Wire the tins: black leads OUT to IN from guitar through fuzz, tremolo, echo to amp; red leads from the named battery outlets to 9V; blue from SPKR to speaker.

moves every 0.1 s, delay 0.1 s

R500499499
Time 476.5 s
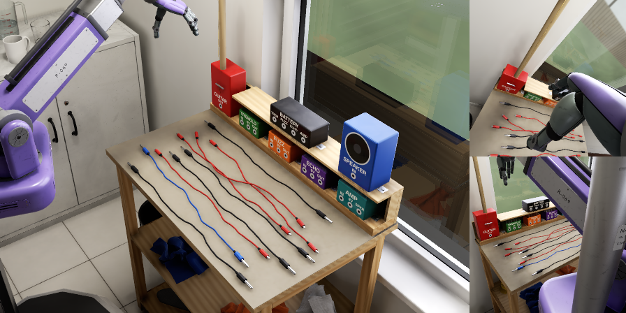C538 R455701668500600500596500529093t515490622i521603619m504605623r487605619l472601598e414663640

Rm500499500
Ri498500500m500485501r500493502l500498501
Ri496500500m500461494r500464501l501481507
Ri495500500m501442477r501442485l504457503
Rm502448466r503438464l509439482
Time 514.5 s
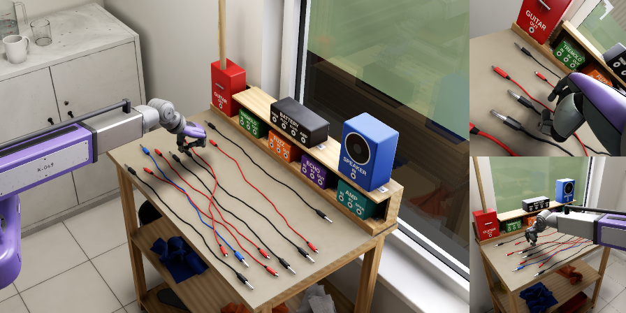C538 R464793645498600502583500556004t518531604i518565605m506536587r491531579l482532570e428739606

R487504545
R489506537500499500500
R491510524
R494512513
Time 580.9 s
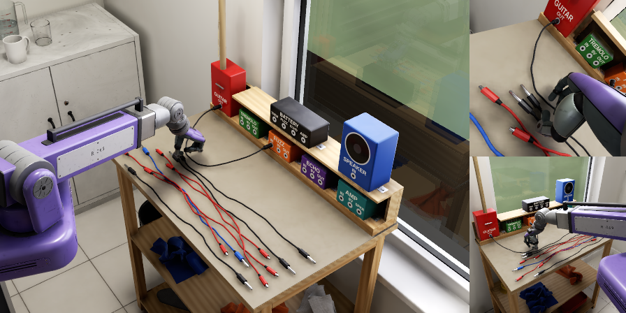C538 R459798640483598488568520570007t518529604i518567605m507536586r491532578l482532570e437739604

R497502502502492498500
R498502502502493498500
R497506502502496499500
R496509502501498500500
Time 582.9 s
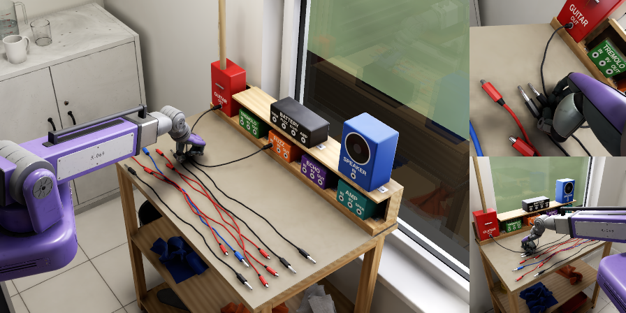C538 R460805644488599490560515579000t517534603i519559602m507534582r492530574l483532566e438746606

Rm500499496r500499496l501499496
Rt500503498m500499496r500499496
Ri501496499m500499496r500499496l500500498
hold
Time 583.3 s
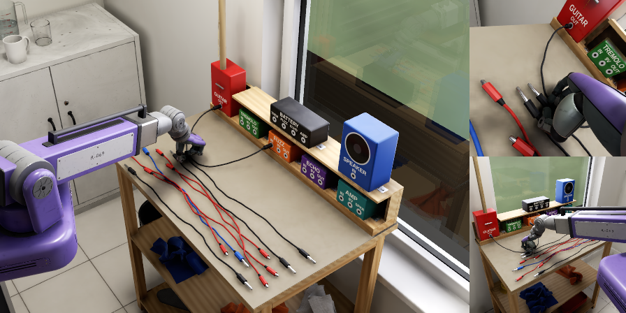C538 R459805644488599490560515579000t517535604i519559603m507533578r492529571l484530561e438746606

Rm500500497r500500496l500501499
hold
R500501499t501509495i502490495l500500501
R500499499t502518489i503483489m500500501
R500496499t503524483i504478483m500500499r500501498l501500501
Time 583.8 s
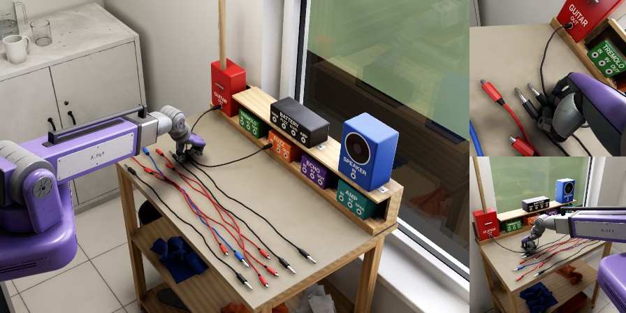C538 R460805644488599490560515579000t518535604i520559603m507533574r492529567l483531559e438746605

R500492499t504525481m500500498r500500497l501500499
R502487497t504522485i503482487m500500496r500500496l501500498
R505482495t503518488i503486490m500499496l500500497
R509481497501502499500t502513491i502489493m500499496r499500496l500500497
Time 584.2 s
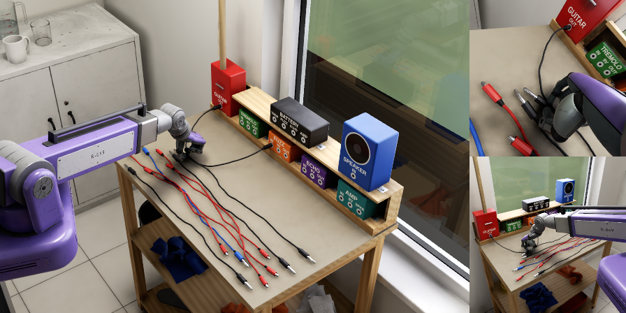C538 R460803644488599490560516579000t517536605i520557603m507533572r492529566l483531558e438743605

R513482502502505498500t502512491i502489493m500500498l500500499
R516488508503508497500
R517496512504509497500
R513505512503508497500
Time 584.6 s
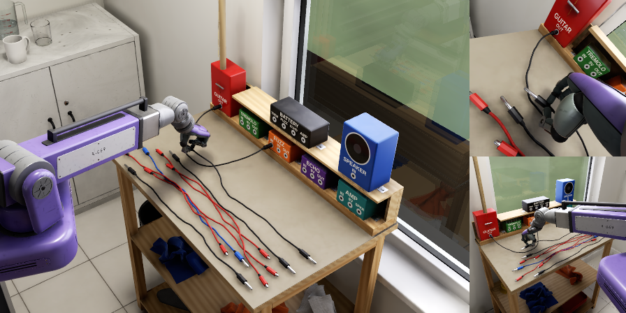C538 R465796645489599493565512575000t517536605i520557603m507532569r492529563l482531555e440739606

R507514507502505498500
R503518501501503499500
R502516497501501499500
R501512497
